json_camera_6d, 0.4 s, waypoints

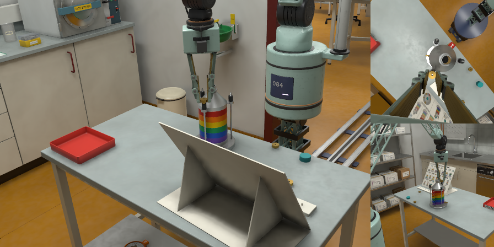R 65 -100 1390, 6 90 44, 100 -6 -3, 24. Base. Camera 756, -6 -90 -44
{"arm": {"position": [0.065, -0.100, 1.390], "rotation": [-0.001, -0.436, 0.900, 0.998, -0.057, -0.027], "gripper": 0.024}, "base": [0.000, 0.000, 0.000]}

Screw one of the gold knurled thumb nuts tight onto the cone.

{"arm": {"position": [0.065, -0.099, 1.391], "rotation": [0.457, -0.417, 0.786, 0.887, 0.150, -0.436], "gripper": 0.016}, "base": [0.000, 0.000, 0.000]}
